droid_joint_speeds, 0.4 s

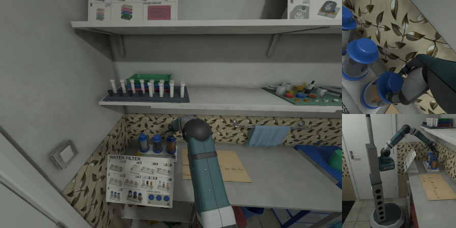R joints 5 40 87 16 0, 727 -47 200, 0 0 -100, 100 -10 0, 33, tips 17 14 124, 14 79 126, 6 45 69. Torso joints 731. Base. Camera 27 149 847, 83 -23 -50, -27 -96 0

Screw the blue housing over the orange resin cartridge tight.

[0.00, 0.00, 0.00, 0.00, 0.00, 0.80, -0.056, 0.029, 0.000, 0.053, -0.027, 0.001, 0.000, 0.000, 0.000, 0.000, 0.000, 0.000, 0.000]
